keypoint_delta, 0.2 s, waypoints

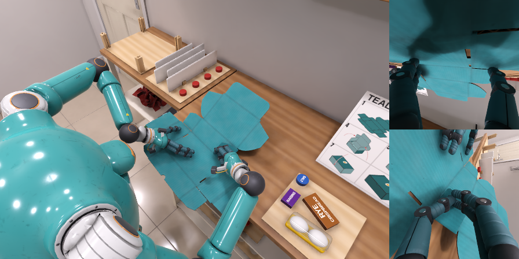R 66 738 506, -34 49 81, -6 -87 50, 0, tips 0 -5 144, 12 3 146, -12 3 146. L -76 767 592, 79 55 27, -36 6 93, 126, tips 0 75 145, 12 -74 147, -12 -74 147. Base. Camera 1646, -3 76 65, 100 4 0

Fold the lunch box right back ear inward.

R513495481484502492480502491t500500500i500498499m500499499 L502502500496505499497503500t500497501i500500499m500501500 B500500500
